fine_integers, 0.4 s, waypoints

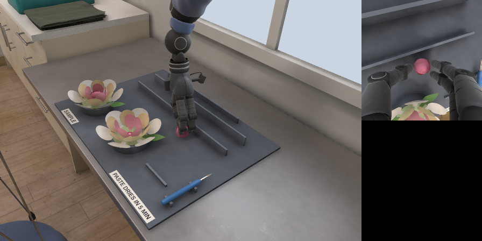R 532 -511 49, -14 -18 -97, -63 -75 22, 41, tips 0 -32 177, 15 31 178, -15 31 178. Base. Camera -132 -900 634, 69 41 -60, 53 -85 3
53242,-51057,4914,27497,-9988,-1021,4115,0,-3235,17689,1517,3147,17832,-1517,3112,17805,0,0,0

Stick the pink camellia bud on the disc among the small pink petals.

53254,-51068,3762,27511,-9982,-991,4125,0,-3247,17685,1517,3159,17825,-1517,3167,17799,3,-1,3
